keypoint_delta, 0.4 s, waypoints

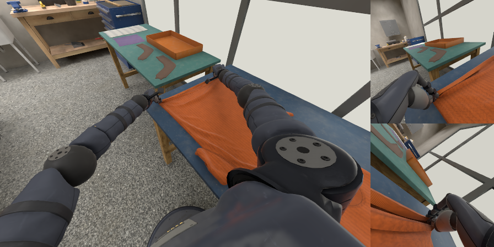R 219 501 868, 18 80 57, -26 -52 81, 0, tips 14 42 125, 23 49 125, 7 52 126, -10 43 56, -22 42 51. L -149 498 588, 35 85 39, 37 26 -89, 0, tips 12 -43 123, 22 -43 123, 7 -55 126, -10 -43 56, -22 -42 51. Base. Head -35 50. Camera 1323, 0 77 64, 100 0 0

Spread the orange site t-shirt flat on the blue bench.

R498500503501500500501500500t505535482i495484492m497483490r500500500l501499500 L497503502500499501500499501t507468483i497511494m498517491r500500500l500500500 B500500500
